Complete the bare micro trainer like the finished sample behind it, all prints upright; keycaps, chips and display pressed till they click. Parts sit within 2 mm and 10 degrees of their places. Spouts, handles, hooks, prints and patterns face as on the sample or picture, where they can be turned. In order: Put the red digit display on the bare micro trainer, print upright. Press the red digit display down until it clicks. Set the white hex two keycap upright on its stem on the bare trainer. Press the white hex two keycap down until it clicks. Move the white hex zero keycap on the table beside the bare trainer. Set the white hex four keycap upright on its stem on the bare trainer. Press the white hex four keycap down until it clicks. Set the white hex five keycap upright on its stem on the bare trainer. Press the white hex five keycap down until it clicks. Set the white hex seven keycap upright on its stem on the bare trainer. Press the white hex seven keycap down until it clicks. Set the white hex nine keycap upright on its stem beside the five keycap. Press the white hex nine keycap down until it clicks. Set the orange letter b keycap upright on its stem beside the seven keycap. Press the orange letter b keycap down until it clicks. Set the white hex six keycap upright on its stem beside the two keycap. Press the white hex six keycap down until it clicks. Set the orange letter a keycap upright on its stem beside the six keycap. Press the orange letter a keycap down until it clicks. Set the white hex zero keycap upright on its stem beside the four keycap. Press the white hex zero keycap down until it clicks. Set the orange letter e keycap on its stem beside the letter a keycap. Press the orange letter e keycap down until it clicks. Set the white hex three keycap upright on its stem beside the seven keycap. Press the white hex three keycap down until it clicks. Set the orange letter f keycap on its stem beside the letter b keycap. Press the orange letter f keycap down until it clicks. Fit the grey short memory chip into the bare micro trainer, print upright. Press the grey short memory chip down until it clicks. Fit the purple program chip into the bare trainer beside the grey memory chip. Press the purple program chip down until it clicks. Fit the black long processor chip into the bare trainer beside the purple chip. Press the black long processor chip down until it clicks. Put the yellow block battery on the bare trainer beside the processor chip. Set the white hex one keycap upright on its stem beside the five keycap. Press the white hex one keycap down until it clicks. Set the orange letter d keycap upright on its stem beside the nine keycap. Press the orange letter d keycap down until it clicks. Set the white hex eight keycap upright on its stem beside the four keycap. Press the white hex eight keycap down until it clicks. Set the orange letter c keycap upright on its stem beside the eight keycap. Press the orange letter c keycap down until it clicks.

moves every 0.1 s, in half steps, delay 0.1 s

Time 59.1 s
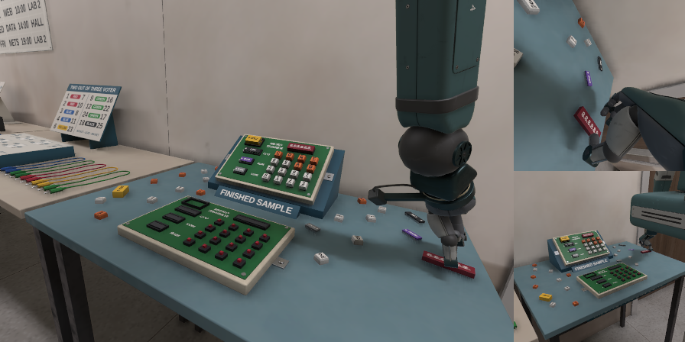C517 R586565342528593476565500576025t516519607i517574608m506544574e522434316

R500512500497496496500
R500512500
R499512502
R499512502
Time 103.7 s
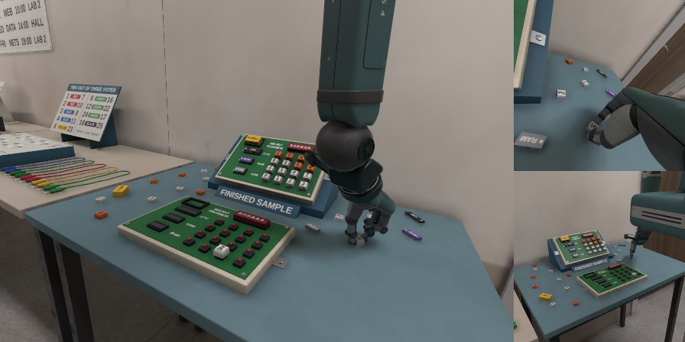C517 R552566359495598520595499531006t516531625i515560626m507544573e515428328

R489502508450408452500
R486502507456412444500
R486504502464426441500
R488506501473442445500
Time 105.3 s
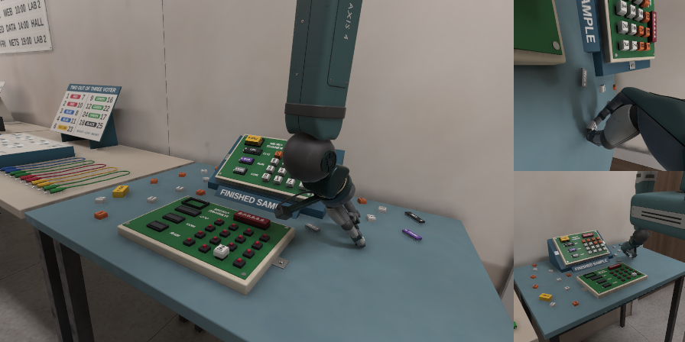C517 R551566359554583485528499596008t515530625i515561626m507544573e512432334

R512494497535572557500t501495500
R514496493543586554500t500498500
R510500489550592548500i500502500
R506500487559596539500
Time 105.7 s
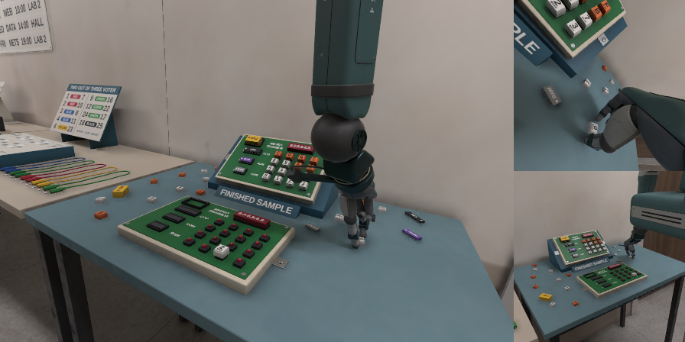C517 R552566359512599490570499572018t515524625i515569626m507544574e514427330

R502502486566594529500
R499504484571586518500
R496506485573576510500
R495508487568560502500
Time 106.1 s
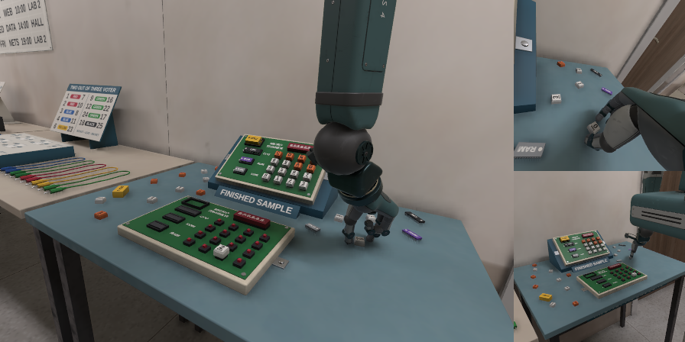C517 R552566358496594534599499514018t515524625i515570626m507544574e516431327

R494508488560544495500
R497508492543528494500
R498506495529516494500
R499504497515508496500
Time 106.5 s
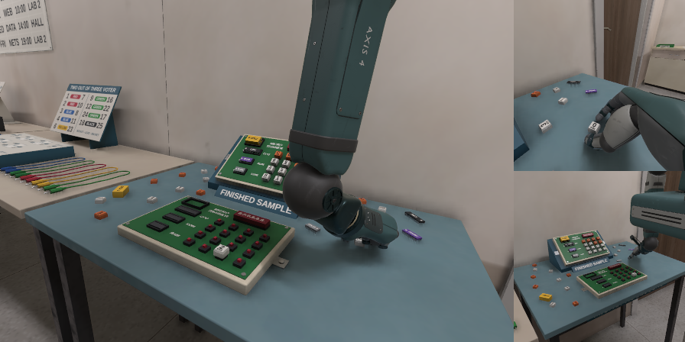C517 R552567357514573567598500480018t515524625i515570626m507544574e517442326

hold
hold
R501500498500500500500t500506500i501493500
R501498498503502499500
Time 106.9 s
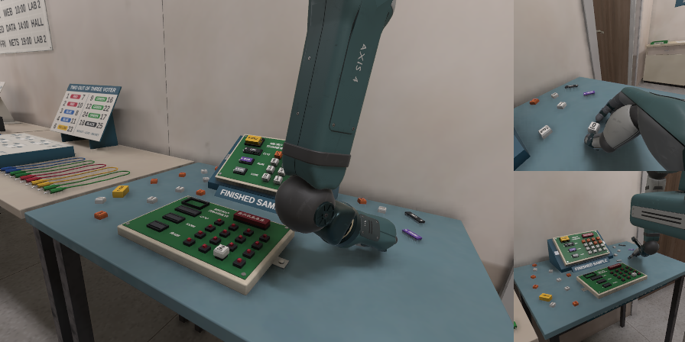C517 R552567357517568572597500477018t515524625i515570626m507544574e517445326

Rt500506500i501493500
Rt500505500i500493500
Rt500505500i500493500
Rt499505500i500493500
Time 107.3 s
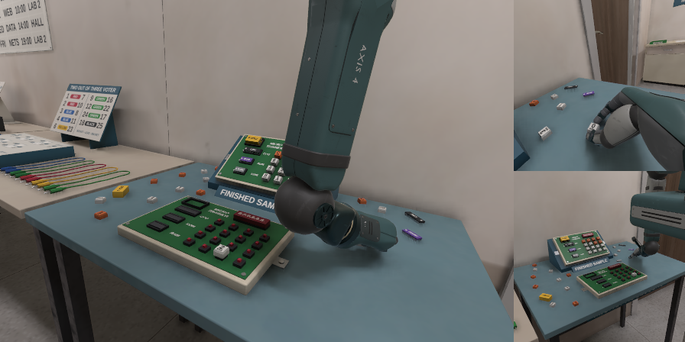C517 R552567357518567572597500476006t516531625i516561626m507544574e517446325

Rt500502499i501497499
R500502500497500501500m500500499
R500500500490496502500
R502498501481490502500i500498499
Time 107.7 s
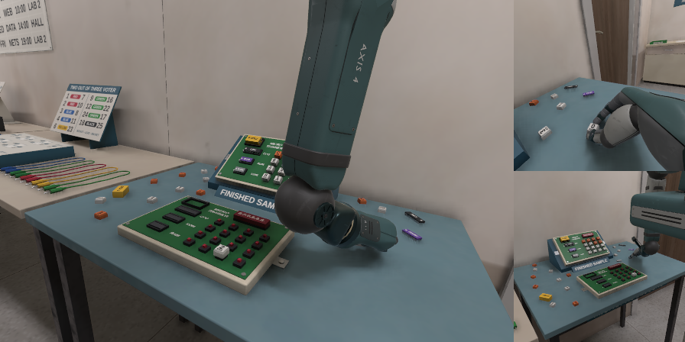C517 R552567357518567572597500476006t515531625i516560626m507544574e517445325

R505496504467482504500
R505496507453470506500
R506494512440454505500
R503494512432440498500
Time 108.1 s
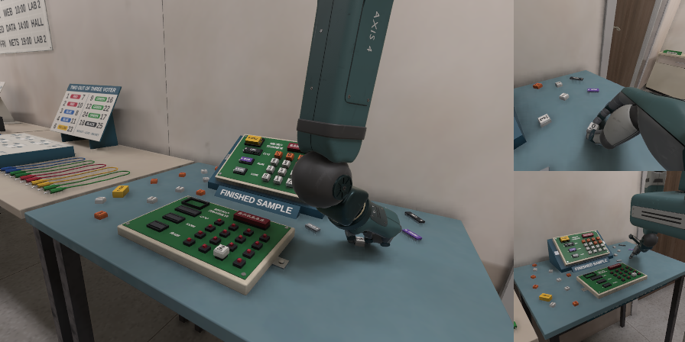C517 R552566357505584554600499493006t516531625i516560626m507544573e518438326

R503494512433430492500
R501496512438424486500
R499498511449430482500
R498500508460440481500
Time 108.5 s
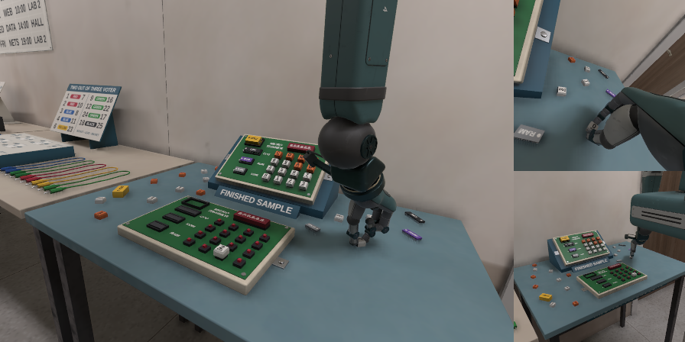C517 R552566358496599510591499541006t516531625i516560626m507544573e516428327

R497500505474458485500
R498500504485472490500
R498500504492486494500
R499500502
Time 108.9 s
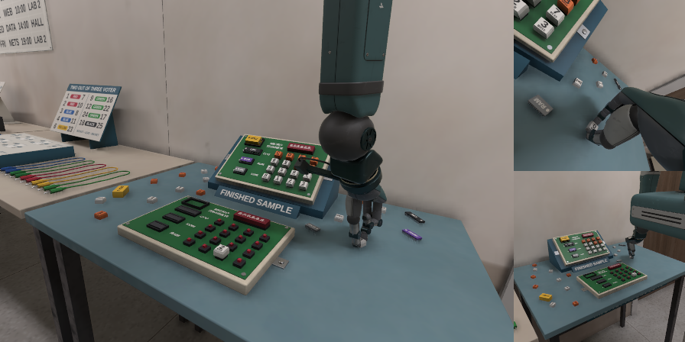C517 R552566358505600493576500565006t516531625i516560626m507544573e514427329

hold
hold
hold
R500500500
hold
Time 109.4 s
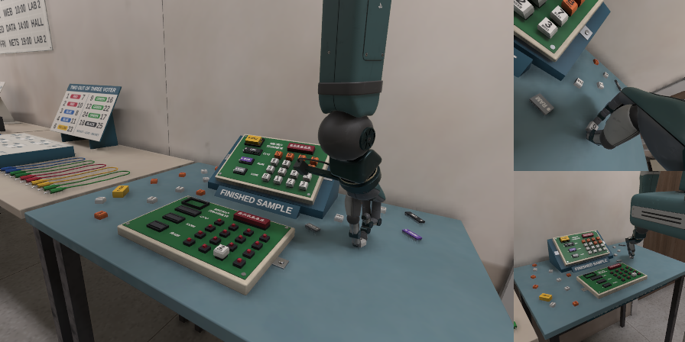C517 R552566358506600493576500565006t516531625i516560626m507544573e514427329

hold
R500500500
R500498500
R500496500
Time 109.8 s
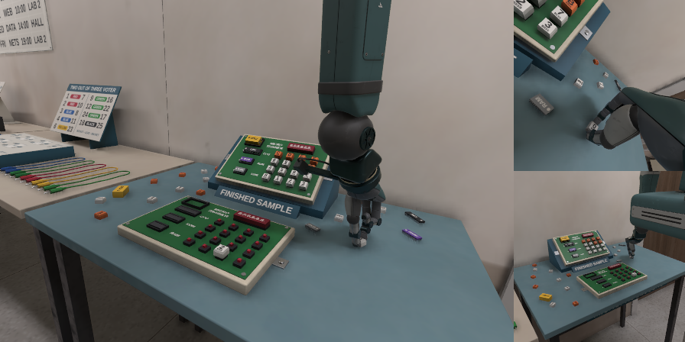C517 R552566358506600493576500565006t516531625i516560626m507544573e514427329

R498492499
R492472498500500500500
R479452497500498500500
R449440491502496501500
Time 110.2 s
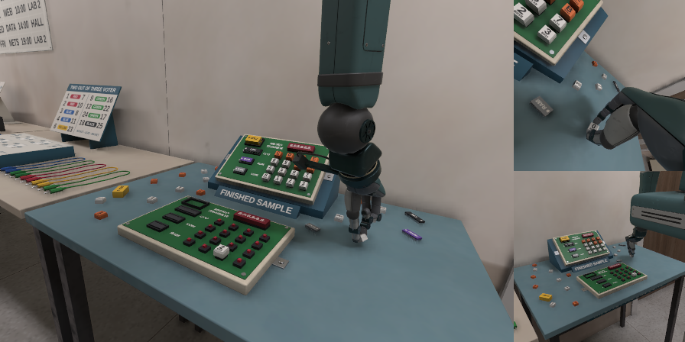C517 R551562358506600493576500565006t516531625i516560626m507544573e514424329

R416442486502494501500
R387462481503492504500
R369486477503490504500
R361500476503488504500
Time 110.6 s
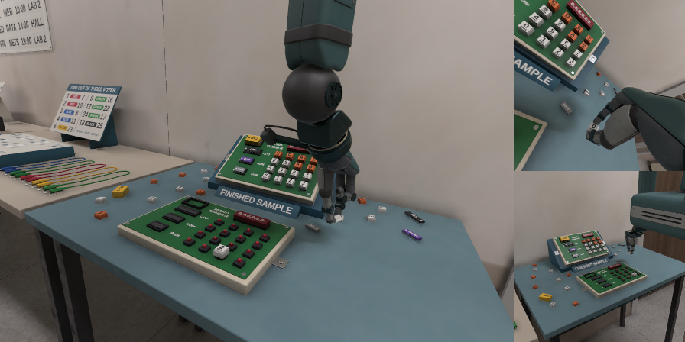C517 R533552355505600495573500569006t515531625i516560626m507544573e509412331

R360502477503486504500
R358500476502484505500
R358500476502482505500
R360502477502478505500
